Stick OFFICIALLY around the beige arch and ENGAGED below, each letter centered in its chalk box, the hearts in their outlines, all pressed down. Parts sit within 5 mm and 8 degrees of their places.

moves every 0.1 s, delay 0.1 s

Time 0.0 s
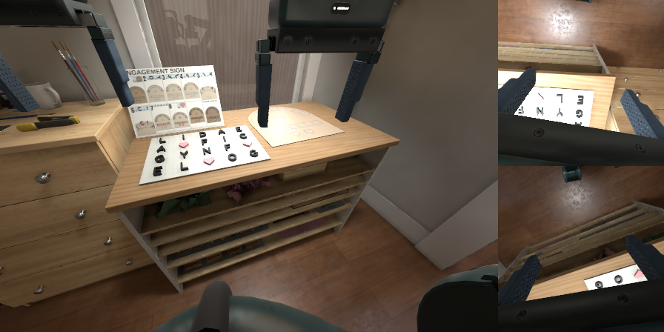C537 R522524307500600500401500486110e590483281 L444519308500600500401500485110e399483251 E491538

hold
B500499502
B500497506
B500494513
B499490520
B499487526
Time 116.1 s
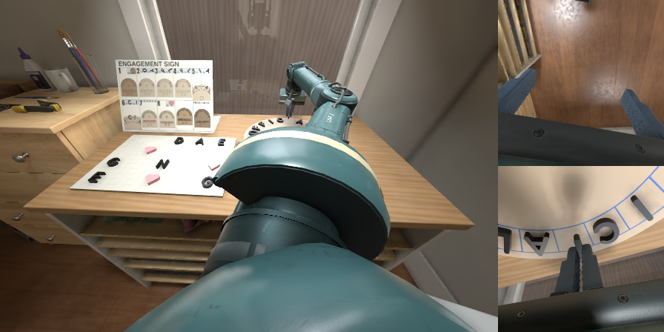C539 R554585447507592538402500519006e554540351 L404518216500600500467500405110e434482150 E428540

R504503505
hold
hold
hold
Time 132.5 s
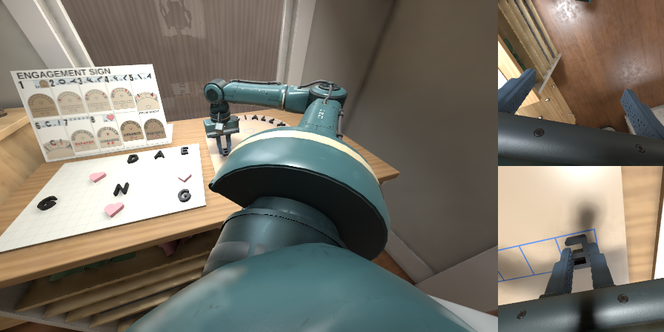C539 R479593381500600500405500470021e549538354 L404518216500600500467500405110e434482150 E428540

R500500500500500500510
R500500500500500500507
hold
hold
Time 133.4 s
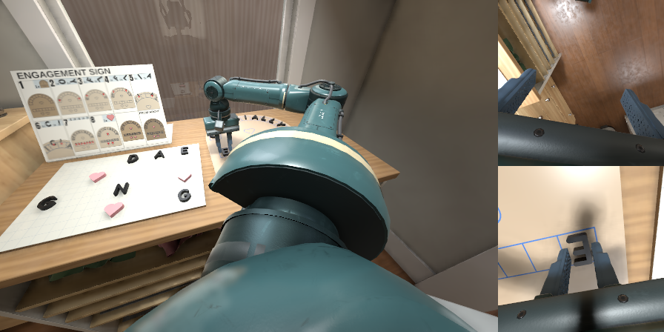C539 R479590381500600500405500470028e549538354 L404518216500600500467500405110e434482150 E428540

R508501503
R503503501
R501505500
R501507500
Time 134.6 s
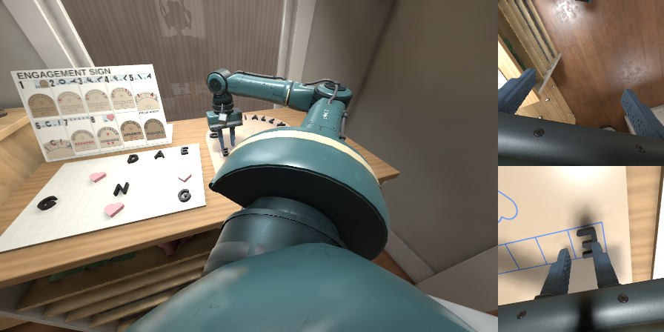C539 R482586382500600499405500470028e551538353 L404518216500600500467500405110e434482150 E428540

R500500500500500500516
R494496496
R485492490
R473490482
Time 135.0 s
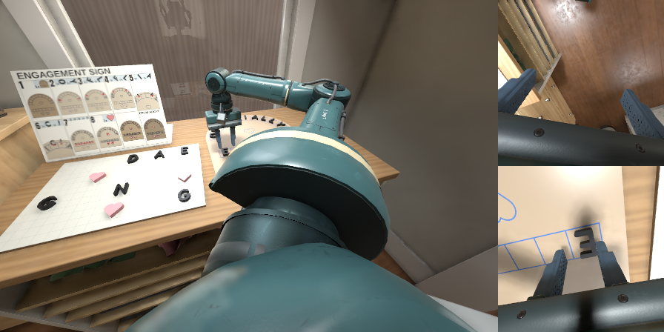C539 R480585380500600499405500470043e550538353 L404518216500600500467500405110e434482150 E428540

R463490475501500500500
R454493469
R449498466500501500500
R447501464500502500500
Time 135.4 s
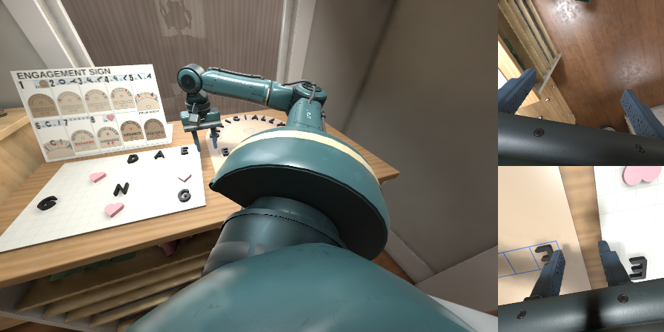C539 R463582369500600500405500470044e538539359 L404518216500600500467500405110e434482150 E428540

R446501464
R446500464e443504504
R446500464500501501500e443501500
R446501464
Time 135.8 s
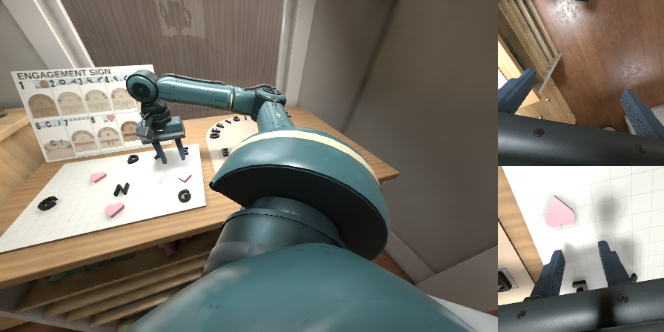C539 R439582353501600500404501471044e514543362 L404518216500600500467500405110e434482150 E428540

R447502464501501500500
R451506467
R458510471500501501500
R468510478
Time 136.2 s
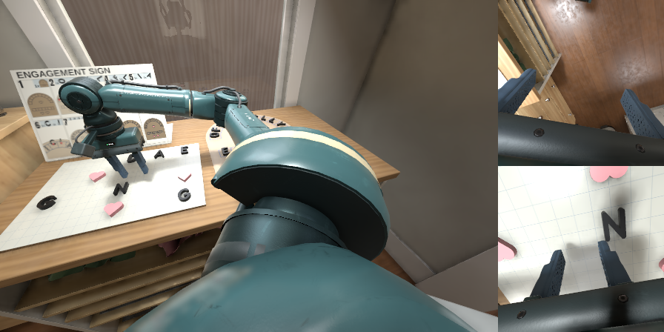C539 R417583339501600501404501473044e489543359 L404517216500600500467500405110e434482150 E428540

R478508485
R488505493
R496502498
hold
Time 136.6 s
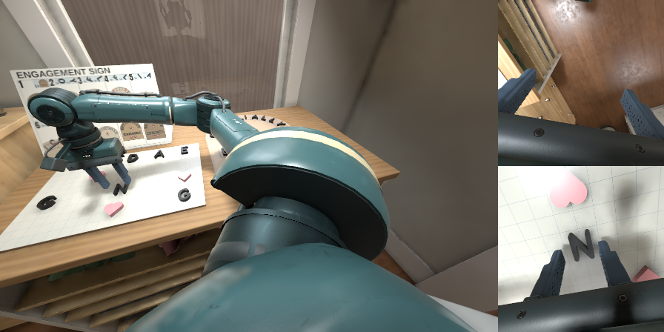C539 R408586333500600500404501474044e479545354 L404517216500600500467500405110e434482150 E428540

hold
R500505500
R500509500
R500512501
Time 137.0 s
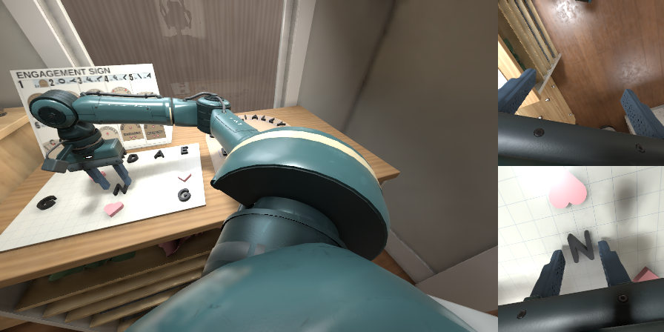C539 R408587333500600500404500474044e479545354 L404517216500600500467500405110e434482150 E428540

R500511501
R500507500
hold
hold
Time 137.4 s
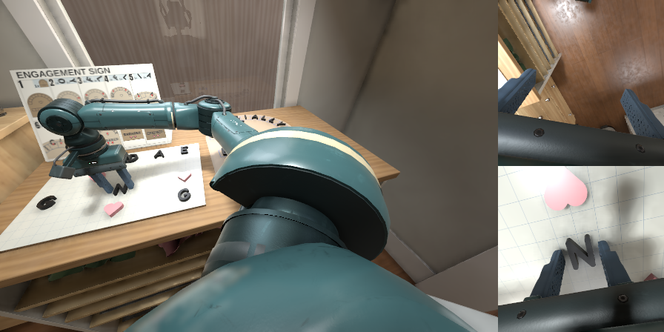C539 R408591334500600500404500474044e479547354 L404517216500600500467500405110e434482150 E428540

hold
R500500500499500500460
R500500500499500500460
R500500500500500500460
R500500500500500500465
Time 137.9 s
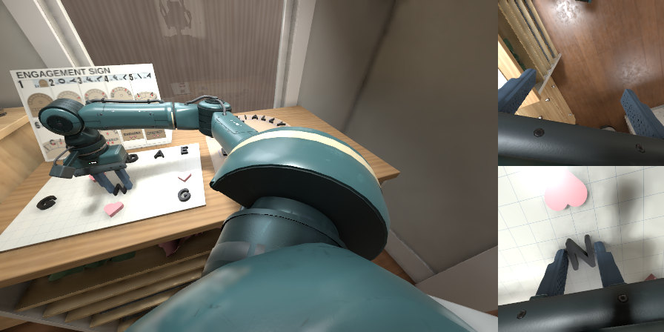C539 R408591333500600500404500474031e479547354 L404517216500600500467500405110e434482150 E428540

hold
hold
R501496501
R502490502500500501500
R509483506
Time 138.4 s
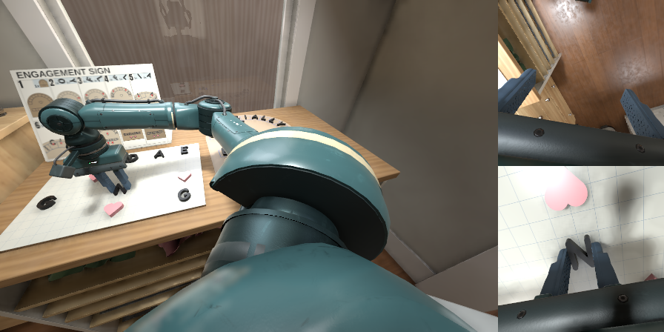C539 R408590334500600500404500474028e479547354 L404517216500600500467500405110e434482150 E428540

R520477513
R534479522e533489514
R547487530500499499500
R555495535
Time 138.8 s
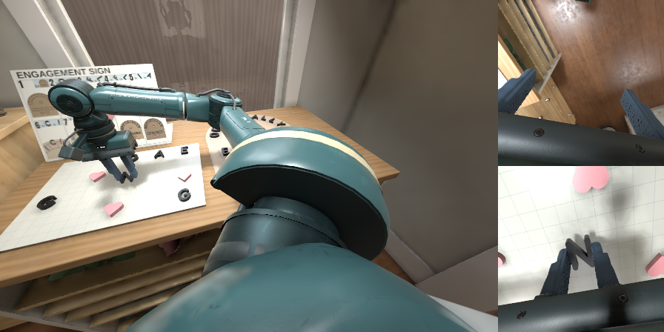C539 R417582339499600500404499474028e488544358 L404518216500600500467500405110e434482150 E428540

R557500536500499499500
R557501536
R556500536500499499500
R557500537499498499500
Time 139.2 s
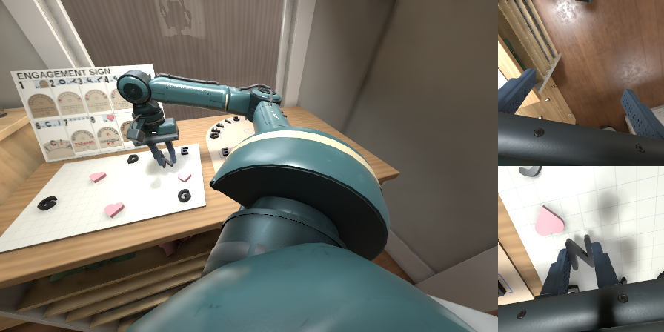C539 R441582354499600500404499472028e514542362 L404518216500600500467500405110e434482150 E428540

R557500536
R556501536
R556503535500499500500e548494484
R553507533
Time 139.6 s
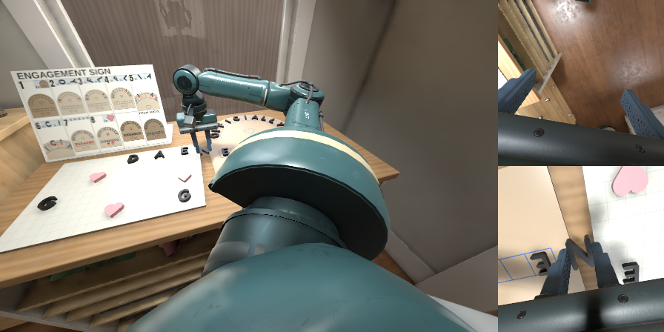C539 R466582370499600499404499470028e539539358 L404518216500600500467500405110e434482150 E428540

R546511530
R536513524500499499500
R526511517
R515507509
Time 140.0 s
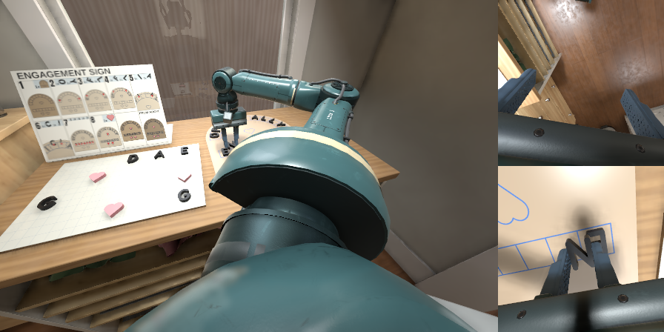C539 R487586382499600499405499469028e554537351 L404518216500600500467500405110e434482150 E428540

R506503504
hold
hold
hold
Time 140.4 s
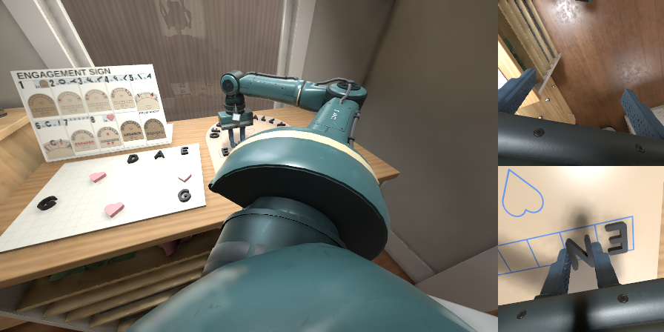C539 R491588385500600499405499469028e557536349 L404518216500600500467500405110e434482150 E428540

R500505499
R500510499501500500500
R500512500
R500510500
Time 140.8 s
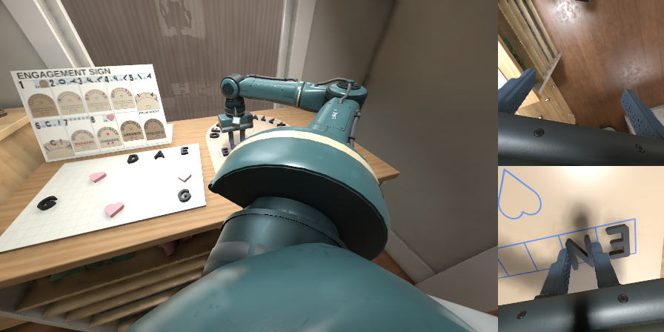C539 R491591384500600500405500469028e557536349 L404518216500600500467500405110e434482150 E428540

R500506500
hold
hold
R500501500500500500510
R500501500500500500507
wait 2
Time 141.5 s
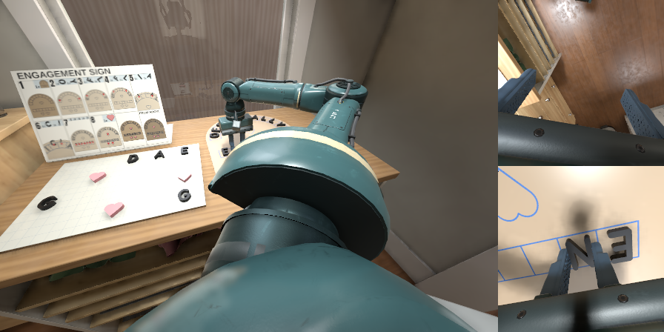C539 R491593385500600500405500469028e557536349 L404518216500600500467500405110e434482150 E428540

hold
hold
R500499500
R500494500
R501489501
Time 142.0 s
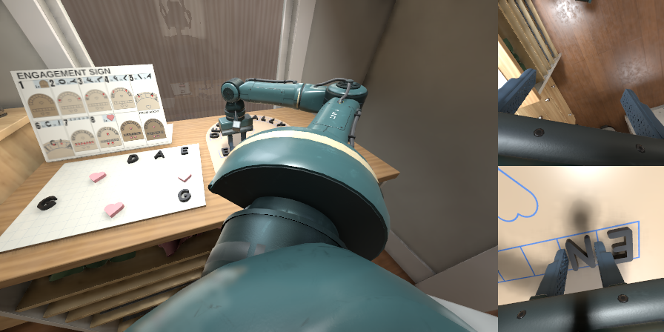C539 R491593385500600500405500469035e557536349 L404518216500600500467500405110e434482150 E428540

R505492501
R508497502
R507501502
R503503501
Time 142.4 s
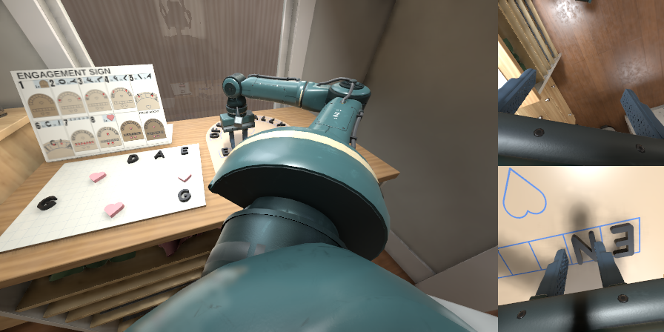C539 R493590385500600501405500469035e558536348 L404518216500600500467500405110e434482150 E428540

R500506500e499504501
R500507500
R500506500
R500504500
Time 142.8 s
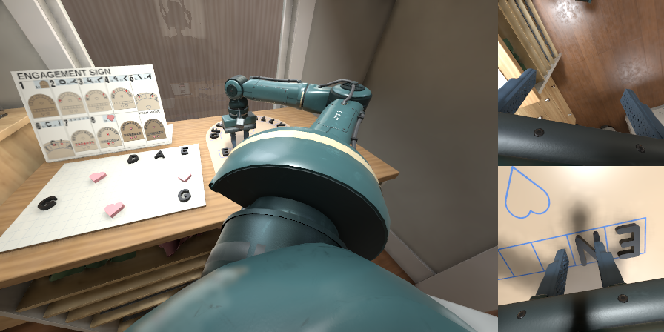C539 R493591385499600501405499469035e559537348 L404518216500600500467500405110e434482150 E428540

R500494500
R500484500
R500485500
hold
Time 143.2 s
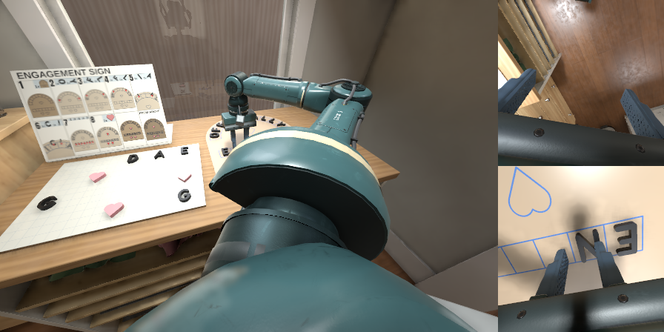C539 R494588385499600500405500469035e559536348 L404518216500600500467500405110e434482149 E428540

hold
R500500500
R499499499500500500513
R492495496
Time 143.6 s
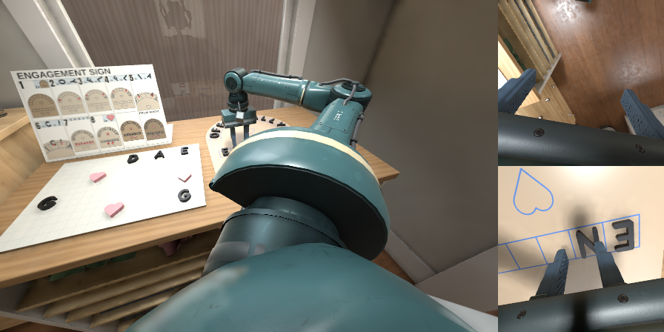C539 R494586385500600500405500469035e559536348 L404518216500600500467500405110e434482150 E428540

R482491491
R469489485501501499500
R459489479502501500500
R451494475
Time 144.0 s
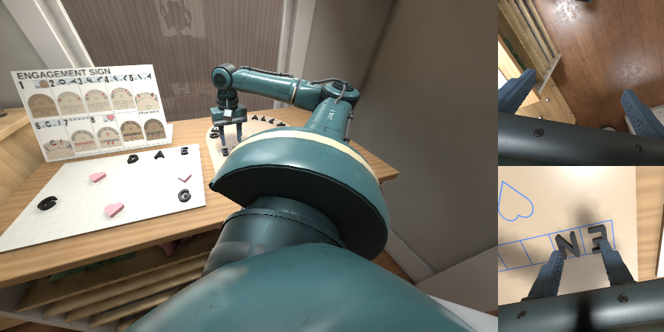C539 R483582380500600501405500470048e554537351 L404518216500600500467500405110e434482150 E428540

R446498473502500501500
R443500472503501501500
R443500471503501501500
R443500471503500501500
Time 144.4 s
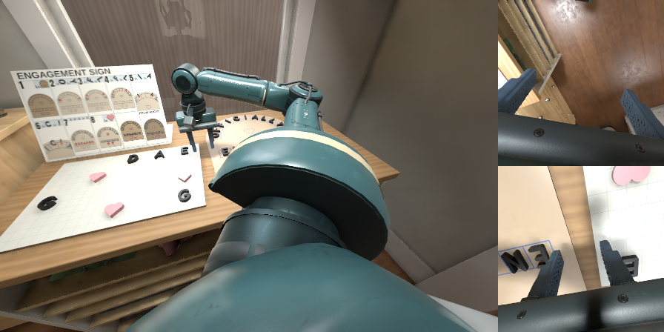C539 R460581369499600505404501470048e536540359 L404518216500600500467500405110e434482150 E428540

R443501471503500502500
R443501471503501502500e443503502
R443500472503501502500
R443499472503501502500
